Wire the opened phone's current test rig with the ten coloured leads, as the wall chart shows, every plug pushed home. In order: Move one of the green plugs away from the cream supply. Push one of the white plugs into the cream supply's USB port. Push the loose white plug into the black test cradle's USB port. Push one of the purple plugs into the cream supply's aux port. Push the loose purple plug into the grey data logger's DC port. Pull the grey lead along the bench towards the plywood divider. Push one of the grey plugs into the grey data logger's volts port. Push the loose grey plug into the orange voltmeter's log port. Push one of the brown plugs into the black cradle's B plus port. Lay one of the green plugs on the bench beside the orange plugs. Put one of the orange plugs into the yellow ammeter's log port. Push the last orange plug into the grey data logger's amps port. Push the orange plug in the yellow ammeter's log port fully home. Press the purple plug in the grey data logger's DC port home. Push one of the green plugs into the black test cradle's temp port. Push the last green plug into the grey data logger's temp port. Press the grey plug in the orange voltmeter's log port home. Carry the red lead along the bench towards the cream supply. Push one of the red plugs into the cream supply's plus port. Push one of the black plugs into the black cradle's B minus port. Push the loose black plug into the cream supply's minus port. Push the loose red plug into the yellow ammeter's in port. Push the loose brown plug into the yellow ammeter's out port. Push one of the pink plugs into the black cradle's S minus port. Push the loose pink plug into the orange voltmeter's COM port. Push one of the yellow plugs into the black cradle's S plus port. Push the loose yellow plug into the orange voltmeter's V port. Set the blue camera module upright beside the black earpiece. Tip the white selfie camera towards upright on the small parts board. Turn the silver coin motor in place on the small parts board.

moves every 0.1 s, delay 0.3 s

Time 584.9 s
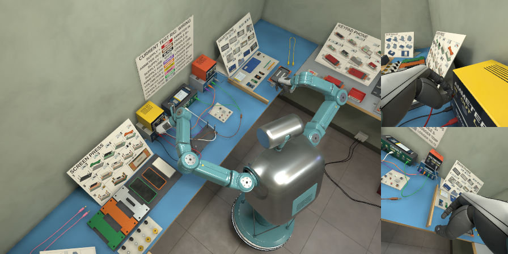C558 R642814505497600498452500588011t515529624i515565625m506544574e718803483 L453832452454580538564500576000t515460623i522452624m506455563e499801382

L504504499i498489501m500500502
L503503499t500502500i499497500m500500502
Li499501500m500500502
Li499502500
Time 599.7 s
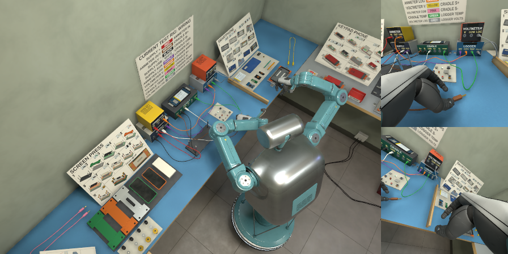C558 R642814505497600498452500588011t515529624i515565625m506544574e718803483 L590861491512579560598500480011t515472624i516434625m506457574e543812433

L501510504e500516501
L500508502e498512500
L500504501
hold
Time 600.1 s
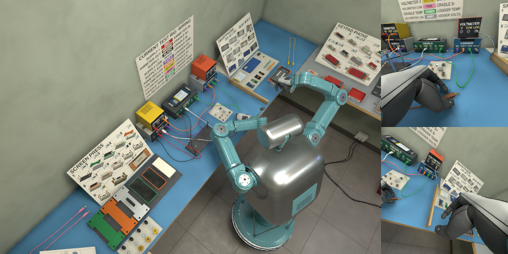C558 R642814505497600498452500588011t515529624i515565625m506544574e718803483 L591866495513579560598500480011t515472624i516434625m506457574e544819434

hold
Li499499500
Lt499495499i500505499m500500499
Lt500489497i501511497m500500497
Lt501483495i503517495
Lt501485495m500500497
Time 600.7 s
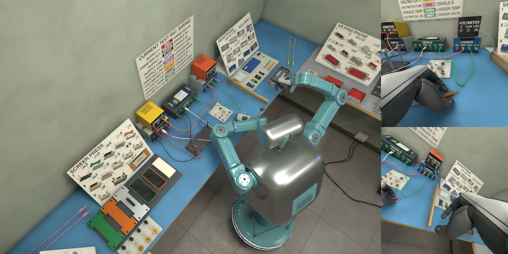C558 R642814505497600498452500588011t515529624i515565625m506544574e718803483 L591866495513579560598500480010t516471624i515435625m506457574e544820434

Lt500491497i501508497m500500497
Lt500497499i500503499m500500497
Lt499499500i499501500m500500497
Lm500500497
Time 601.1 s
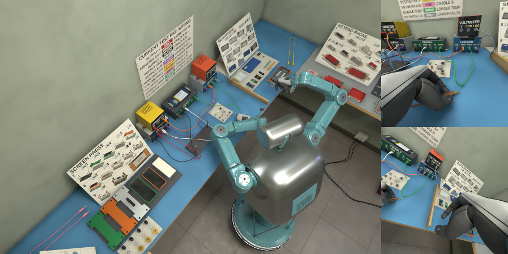C558 R642814505497600498452500588011t515529624i515565625m506544574e718803483 L591867495513579560598500480000t516463622i517442623m506457570e544821434

Li500503499m500500497
Lt500497500m500500497
L500498500m500500497
L500493499500501500500
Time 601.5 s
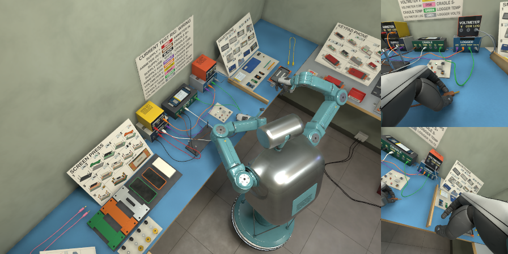C558 R642814505497600498452500588011t515529624i515565625m506544574e718803483 L591866495512579560598500480000t516464623i516441624m507456567e544820434

L499487498i501504499m500499498
L498481497500503500500t500496499
L496476496500508500500
L491472494499515501500m500499499
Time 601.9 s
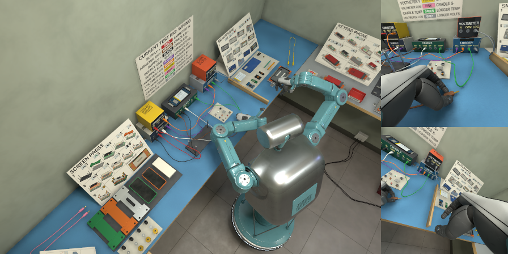C558 R642814505497600498452500588011t515529624i515565625m506544574e718803483 L590864494513579560598500479000t516464623i516441624m507456564e543819434

L487470492498521501500
L486470491498524501500
L486470491499525501500
L485468491499525500500
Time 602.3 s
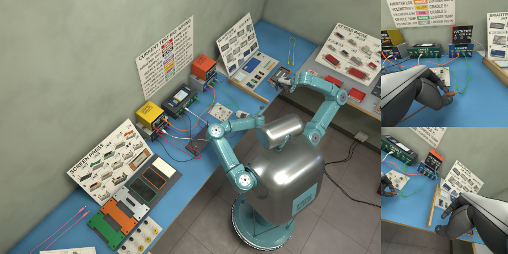C558 R642814505497600498452500588011t515529624i515565625m506544574e718803483 L588852492524580555592501460001t516464623i516441624m507455563e533811428

L482467489499524500500t500494498i500506499
L478465487500522499500t501492498i501508498
L474465485502518497500t500494498i500506498
L470465482504512495500t500493498i501508498
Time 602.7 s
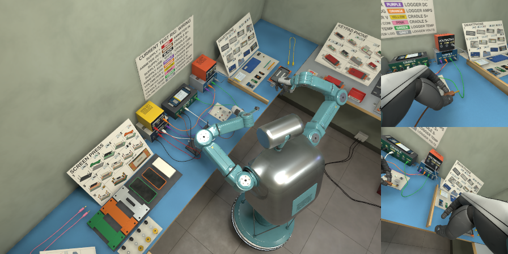C558 R642814505497600498452500588011t515529624i515565625m506544574e718803483 L581837486542581541569500428001t516464623i516442624m507455562e516806414

L466466479505506494500t500494498i501506498
L463467477505502492500t500497499i501504499
L462469477505499492500t500496498i501505498
L460471477505495493500t500494498i501507498
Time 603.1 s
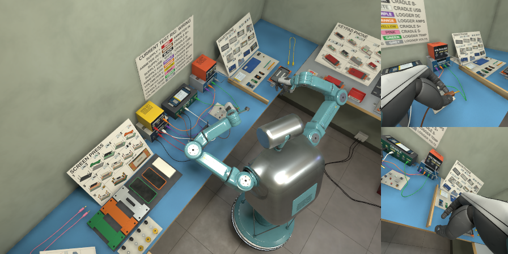C558 R642814505497600498452500588011t515529624i515565625m506544574e718803483 L570824479553576538558500418000t516463623i516442624m507455562e503806396

L459473478504490494500t500496499i500504499
L458475478504485496500t500495499
L458479478503481497500e497494466
L459484480501478498500i501506498
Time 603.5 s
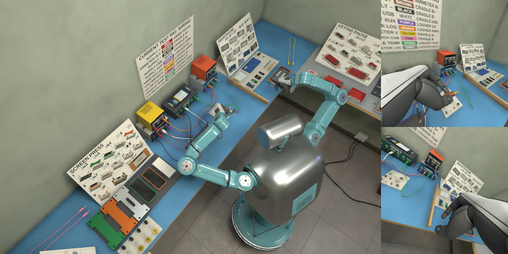C558 R642814505497600498452500588011t515529624i515565625m506544574e718803483 L551810469557566549565500424001t516464623i516442625m507455562e497808377

L461487482500476499500t500493498i501508497
L463489484500475500500t501491497i502510496
L464491485499474501500t501489496i502511496
L463495485498474501500t501487496i502512496
